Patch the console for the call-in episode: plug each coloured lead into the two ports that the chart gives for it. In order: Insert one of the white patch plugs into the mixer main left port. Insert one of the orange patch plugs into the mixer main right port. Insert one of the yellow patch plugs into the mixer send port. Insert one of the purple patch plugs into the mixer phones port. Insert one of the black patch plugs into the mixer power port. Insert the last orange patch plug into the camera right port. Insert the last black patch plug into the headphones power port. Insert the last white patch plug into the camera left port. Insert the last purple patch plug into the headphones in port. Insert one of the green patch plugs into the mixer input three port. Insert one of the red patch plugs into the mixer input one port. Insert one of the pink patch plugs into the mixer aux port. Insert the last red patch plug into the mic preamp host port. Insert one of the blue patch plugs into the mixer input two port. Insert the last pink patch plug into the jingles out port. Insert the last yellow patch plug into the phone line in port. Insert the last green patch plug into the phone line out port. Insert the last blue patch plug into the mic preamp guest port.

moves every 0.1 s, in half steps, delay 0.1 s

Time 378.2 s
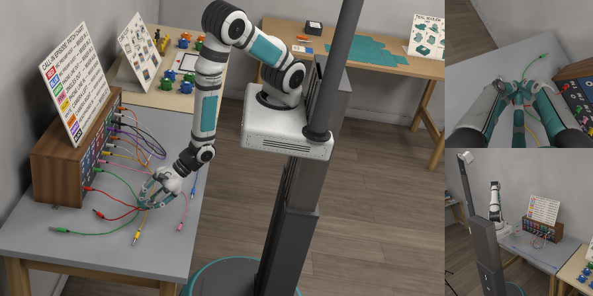C533 R477762548437572471481522596007t500488648i511497647m508510648r494508647l491496647e518617566

R544570497501494497500l509512492
R537568497499494498500
R530560500499496498500
R523550500l509513492
R517538500500498500500
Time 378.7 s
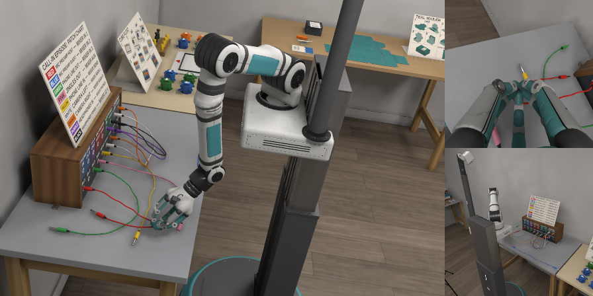C533 R486779546439573469478522595007t500488648i511497647m508510648r494508647l491496647e516632557

R511526502
R505510502500498500500
hold
R503496501
hold
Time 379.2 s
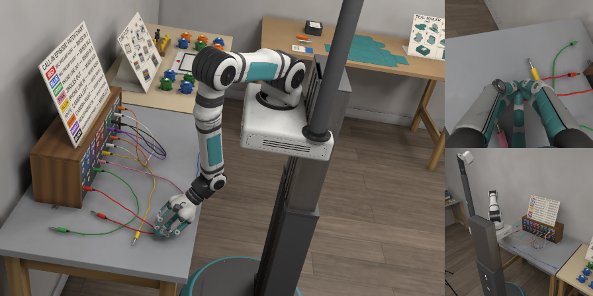C533 R488785546439573469477521595007t500488648i511497647m508510648r494508647l491496647e515639555

Rr501484491
Rl508513492
R503500501t500498499i502499499m501501499r498487491l504512492
R500502500t500494499i505498499m503504499r495491492l500511492
Rt500491499i508497500m505507499r492495493l495509493
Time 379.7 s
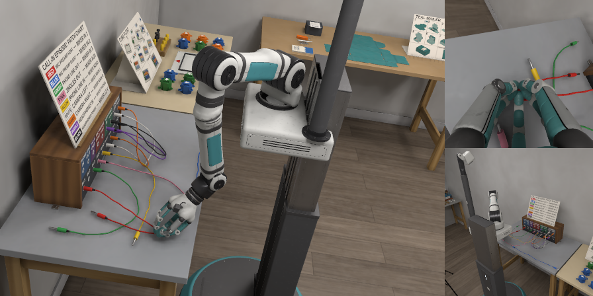C533 R488785546439573469477521595009t500486647i512496646m508511647r493509645l490497645e515639555

R500500500t500489500i511497501m506509500r489499495l490507495
R500498500t500489500i512496500m507510500r487503496l485505497
R500496500r489504498l486503499
R500494500i505498500m503504500r491504500l488501501
R500492500r494502501l491499502
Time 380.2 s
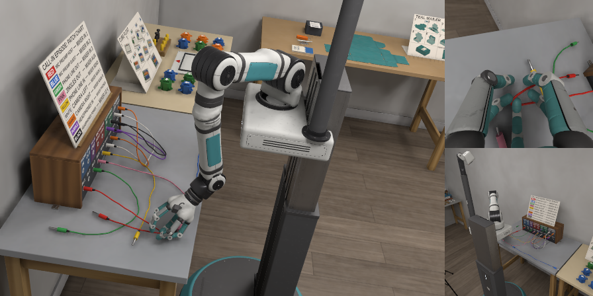C533 R487785546439573469476521595036t500473646i525492646m516521646r482517641l476500641e515639555

R500486500r496502502l494497503
R501480502r499502503l499494504
R498470501r501502503l503493504
R493458498500502500500r503502503l505495503
R485450501500508500500r505502502l504497501
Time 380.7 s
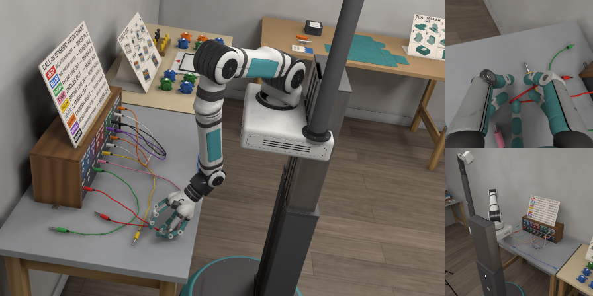C533 R486780545439573469477521595040t500472646i526491647m516522646r478521645l471493646e516635556

R474450505500518500500r505501501
R465460509500528500500
R459474511500534500500
R460486513499536503500
R458492513499538503500
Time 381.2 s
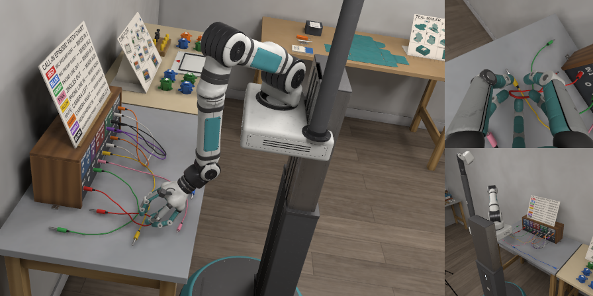C533 R476770548433573484501522598039t500472646i526491647m516522646r484522646l473491646e520623559

R461498515501538502500
R459498515501538502500
R459500515501540502500
R459498515501540502500
R461498515501536502500
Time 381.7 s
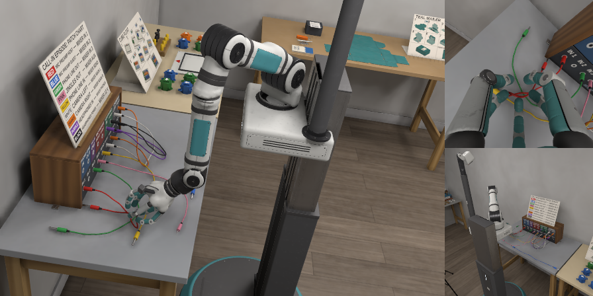C533 R465770552431572509535522591039t500472646i526491647m516522646r484522646l473491646e519625558

R463498514501534502500
R469500514501532502500
R474498512501526502500
R478498510500520500500
R484498508500516500500
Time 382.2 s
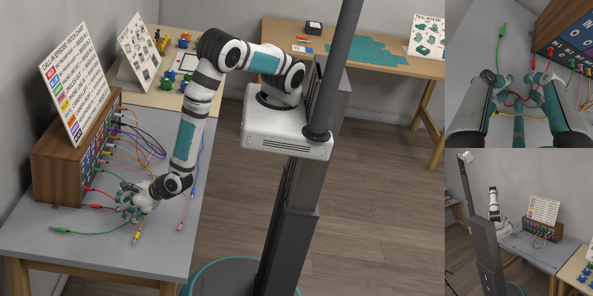C533 R457770555435571526556522580039t500472646i526491647m516522646r484522646l473491646e517627559

R491498505500510500500
hold
hold
R502498499501500502500
R500502496
